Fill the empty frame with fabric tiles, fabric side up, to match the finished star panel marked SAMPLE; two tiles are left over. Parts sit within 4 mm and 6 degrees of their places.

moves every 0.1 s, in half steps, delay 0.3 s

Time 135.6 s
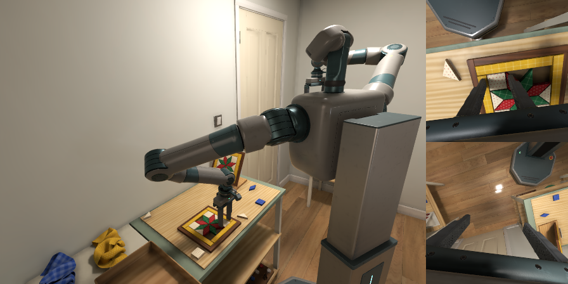C519 R657561577500600499408500461128e727494529 L503684467495600506433501426051e446577419

L495470491
L477456466498500500500
L455452438496498497500
L435462413
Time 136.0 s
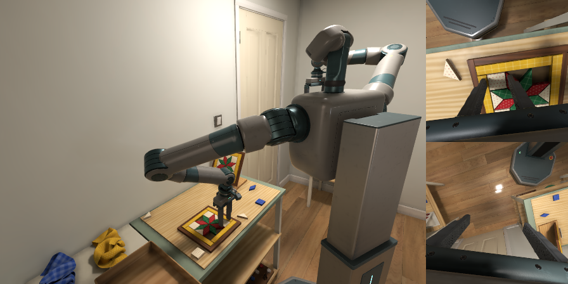C519 R657561577500600499408500461128e727494529 L503682467495600506433501426051e445577419

L425474397497498495500
L421488388497498495500
L417496387495496495500
L417504387
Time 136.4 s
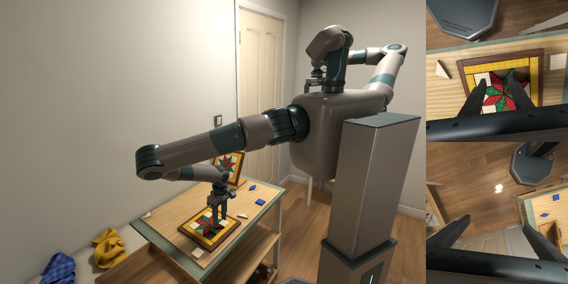C519 R657561577500600499408500461128e727494529 L493675454496600504434500425051e444565400

L420510392496498497500
L430524404496498497500
L442534420496498497500
L462538447
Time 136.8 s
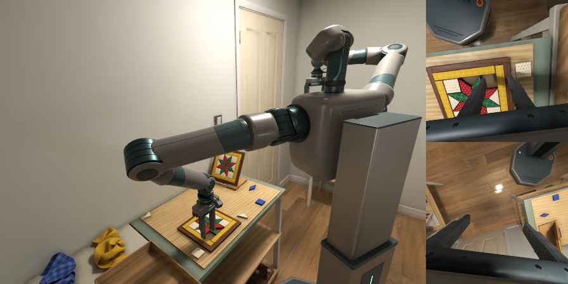C519 R657561577500600499408500461128e727494529 L481675438498600502435500424051e448555382

L480534471
L494522489
hold
hold
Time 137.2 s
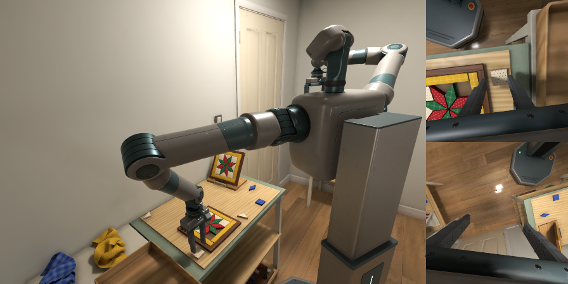C519 R657561577500600499408500461128e727494529 L472681425500600500436500424051e451550373

L502498498
hold
hold
L500510500
